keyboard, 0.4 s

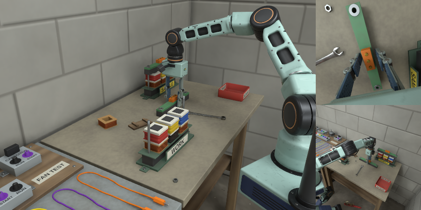R 70 500 1181, 0 100 1, -85 -1 53, 43. Base. Camera 530, 0 40 91, 100 0 0

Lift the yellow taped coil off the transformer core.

> a1 r21 z2
